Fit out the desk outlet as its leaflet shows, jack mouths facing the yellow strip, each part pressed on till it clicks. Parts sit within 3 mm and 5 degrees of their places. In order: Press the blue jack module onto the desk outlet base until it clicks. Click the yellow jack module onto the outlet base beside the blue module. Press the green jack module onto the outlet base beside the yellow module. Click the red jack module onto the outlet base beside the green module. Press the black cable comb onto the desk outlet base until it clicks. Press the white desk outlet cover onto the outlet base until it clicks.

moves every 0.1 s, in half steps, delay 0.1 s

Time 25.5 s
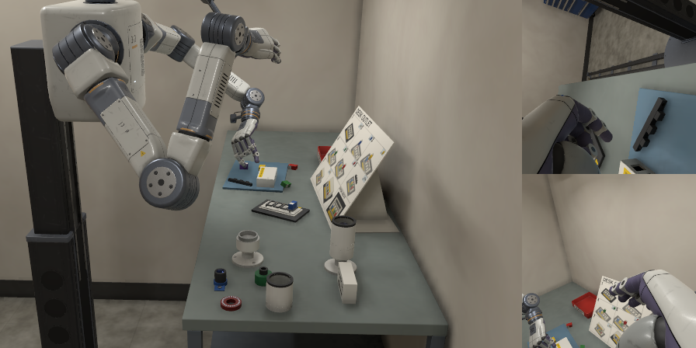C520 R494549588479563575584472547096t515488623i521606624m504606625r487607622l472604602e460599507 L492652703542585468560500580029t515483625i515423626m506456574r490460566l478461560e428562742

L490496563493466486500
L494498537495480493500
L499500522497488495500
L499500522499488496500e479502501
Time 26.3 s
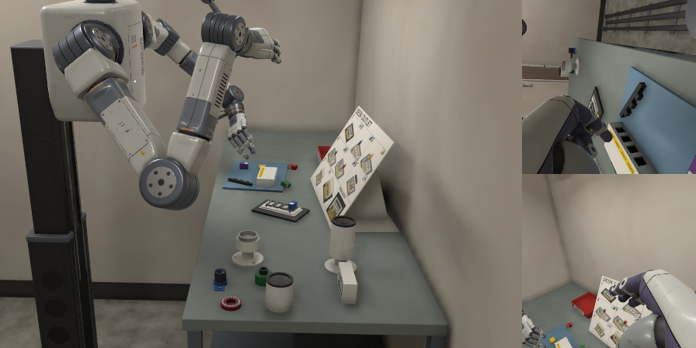C520 R494549588479563575584472547096t515488623i521606624m504606625r487607622l472604602e460599507 L491651721560577480533499595029t515483625i515423626m506456574r490460566l478461560e414557744

L500500527497486493500e470520495
L501504539498480491500e459528493
L496512552498472489500e451540489
L499518549498474489500e456550484
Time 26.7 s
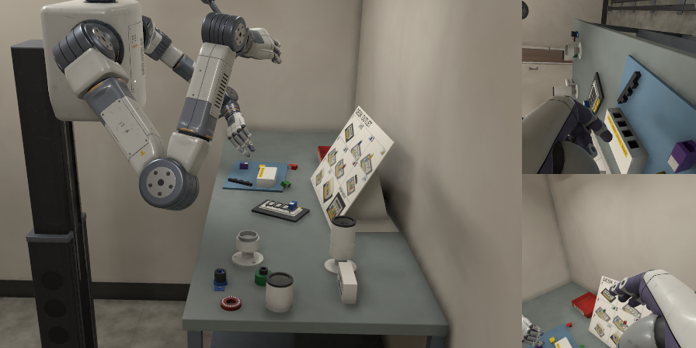C520 R494549588479563575584472547096t515488623i521606624m504606625r487607622l472604602e459599507 L491651728566574486521500598029t515483625i515423626m506456574r490460566l478461560e408561744

L507524532499484494500e476556480
L511524513e491548484
L510514502500498498500e498522491
Le498504498
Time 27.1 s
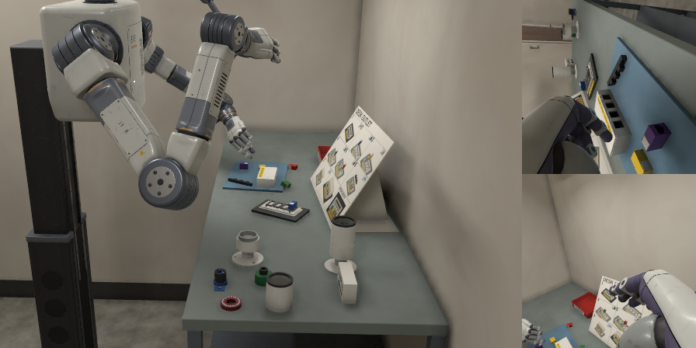C520 R493549588479563575584471547096t515488623i521606624m504606625r487607622l472604602e460599507 L492655734570571492511500599029t515483625i515423626m506456574r490460566l478461560e402572740

hold
hold
hold
L509514498e504524491
